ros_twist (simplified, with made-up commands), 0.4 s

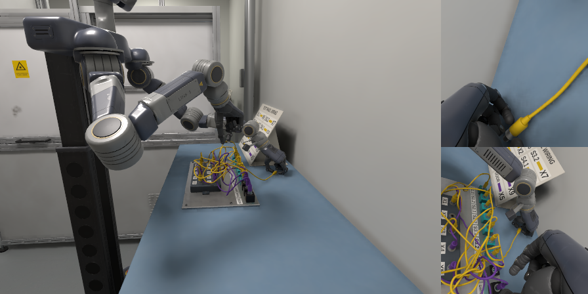R 439 -171 221, 0 0 -100, 58 81 0, 10, tips 15 29 124, 15 64 126, 6 43 74, -10 40 66, -21 39 59. L 682 55 -3, 17 20 -97, -77 63 0, 9, tips 17 -29 106, 18 -64 107, 7 -44 74, -10 -40 66, -22 -39 60. Base. Camera 384 -953 405, 5 96 -26, 100 -5 -1

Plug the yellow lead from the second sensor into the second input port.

right_twist: {linear: {x: 0.000, y: 0.000, z: 0.000}, angular: {x: 0.00, y: 0.00, z: 0.00}}
right_gripper: {position: 0.010}
right_thumb: {thumb_x: 0.000, thumb_y: 0.000, thumb_z: 0.000}
right_index: {index_x: 0.000, index_y: 0.000, index_z: 0.000}
right_middle: {middle_x: 0.000, middle_y: 0.000, middle_z: 0.000}
right_ring: {ring_x: 0.000, ring_y: 0.000, ring_z: 0.000}
right_little: {little_x: 0.000, little_y: 0.000, little_z: 0.000}
left_twist: {linear: {x: 0.000, y: 0.000, z: -0.001}, angular: {x: 0.00, y: 0.00, z: 0.00}}
left_gripper: {position: 0.003}
left_thumb: {thumb_x: 0.000, thumb_y: -0.012, thumb_z: -0.001}
left_index: {index_x: 0.001, index_y: 0.015, index_z: 0.000}
left_middle: {middle_x: 0.000, middle_y: 0.000, middle_z: 0.000}
left_ring: {ring_x: 0.000, ring_y: 0.000, ring_z: 0.000}
left_little: {little_x: 0.000, little_y: 0.000, little_z: 0.000}
cmd_vel: {linear: {x: 0.000, y: 0.000}, angular: {z: 0.000}}
